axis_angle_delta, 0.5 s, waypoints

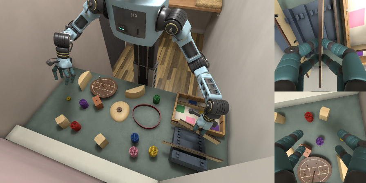R 492 -241 1174, 50 0 -87, -1 -100 0, 63, tips 19 -40 131, 19 40 131, -19 40 131, -19 -40 131. L 360 548 1029, 12 0 -99, -98 13 -11, 0, tips 19 7 130, 19 -7 131, -19 -7 131, -19 8 131. Base. Camera 731 388 1769, -49 -29 -82, -47 88 -3

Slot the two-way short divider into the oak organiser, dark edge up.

right position: -0.1 0.0 0.0; rotation: -0.67 -0.72 -0.15 0.1; gripper: 6.4; thumb: 0.0 0.0 0.0; index: 0.0 0.0 0.0; middle: 0.0 0.0 0.0; ring: 0.0 0.0 0.0
left position: -13.8 0.3 -1.4; rotation: 0.02 0.05 -1.00 49.1; thumb: 0.0 -2.5 -1.7; index: 0.0 3.7 -3.1; middle: 0.0 3.7 -3.0; ring: 0.0 -3.8 -3.0
base: 0.0 0.0 0.0
